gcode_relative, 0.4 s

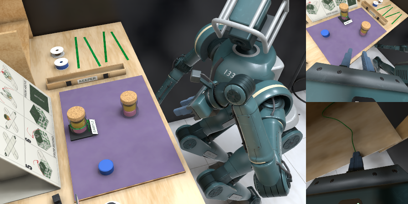R 414 -430 257, 60 -14 -79, -23 -97 0, 0. L 390 263 1041, 48 -57 -66, -76 -65 0, 30. Base. Camera 659 910 1714, -20 -71 -68, -95 30 -3

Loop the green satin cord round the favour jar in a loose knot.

T1 G91 G1 X-6.4 Y1.7 Z17.7 A0.0 B0.0 C1.2 S23.1
